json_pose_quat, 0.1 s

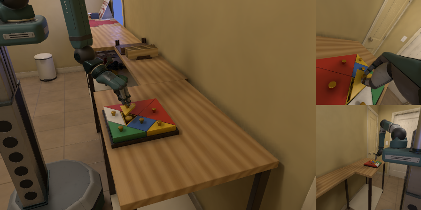R 409 -409 104, 29 -9 -95, 40 -90 20, 4, tips 15 32 124, 16 59 125, 6 44 63. Base. Camera 255 -1203 532, 30 82 -48, 94 -34 -1
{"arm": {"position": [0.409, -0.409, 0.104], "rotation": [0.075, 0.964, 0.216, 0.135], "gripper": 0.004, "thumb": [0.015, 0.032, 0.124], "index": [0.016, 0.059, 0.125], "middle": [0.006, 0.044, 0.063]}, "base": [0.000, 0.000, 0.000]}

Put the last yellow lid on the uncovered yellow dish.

{"arm": {"position": [0.407, -0.409, 0.098], "rotation": [0.069, 0.966, 0.206, 0.139], "gripper": 0.000, "thumb": [0.016, 0.042, 0.122], "index": [0.018, 0.049, 0.122]}}
